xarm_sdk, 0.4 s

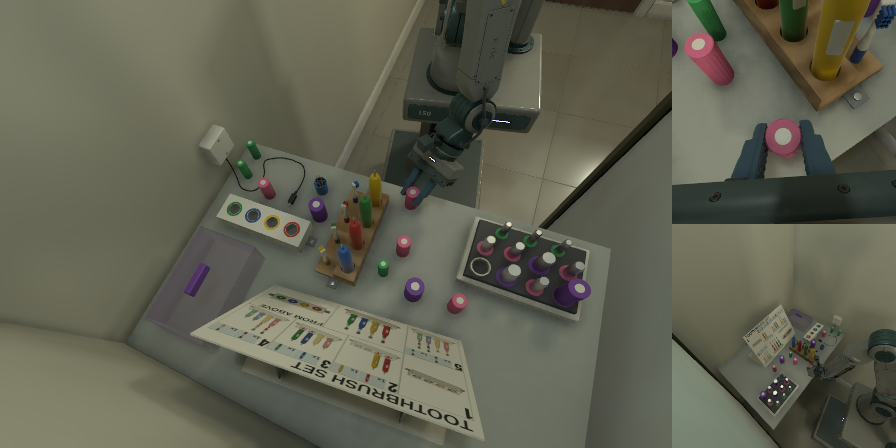R 470 -61 47, 50 -39 -78, -62 -79 0, 29. Camera 889 -54 775, -39 -20 -90, -24 96 -11
arm.set_servo_cartesian([469.8, -60.8, 47.4, -179.8, -39.1, -38.3])
arm.set_gripper_position(223)

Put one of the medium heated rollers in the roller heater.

arm.set_servo_cartesian([479.4, -34.2, 104.3, -179.8, -39.6, -31.3])
arm.set_gripper_position(147)
